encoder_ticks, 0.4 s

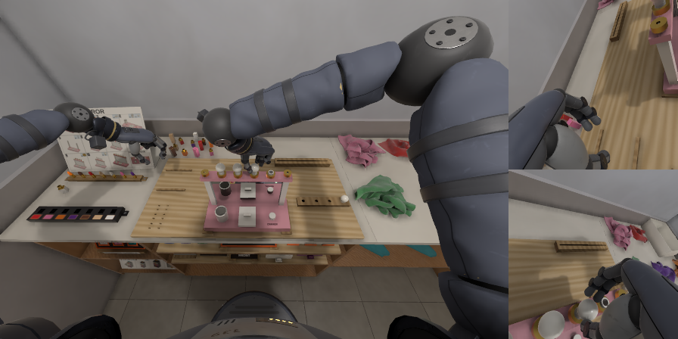R joints 116 3 -113 99 87 -92 137, 493 0 1071, 0 0 -100, 70 -71 0, 29, tips 11 25 124, 24 68 125, 6 69 125, -10 43 56, -22 42 51. L joints 108 67 -117 88 122 -50 -43, 563 357 1034, 1 0 -100, -64 77 0, 35, tips 16 -22 124, 23 -72 125, 6 -72 125, -10 -40 66, -21 -39 59. Torso joints 746. Base. Head 0 48. Camera 129 0 1456, 67 0 -74, 0 -100 0
3367,2077,758,3177,3043,998,3606,29,11,25,124,24,68,125,6,69,125,-10,43,56,-22,42,51,3272,2814,719,3045,3435,1483,1556,35,16,-22,124,23,-72,125,6,-72,125,-10,-40,66,-21,-39,59,746,0,0,2048,2049,2594

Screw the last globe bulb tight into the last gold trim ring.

3429,2241,737,3318,2982,1062,3479,42,14,18,124,24,74,126,6,75,125,-10,40,64,-21,40,57,3274,2812,718,3047,3432,1483,1561,35,15,-22,124,23,-72,125,6,-71,125,-10,-40,65,-21,-39,59,746,0,0,2048,2049,2594
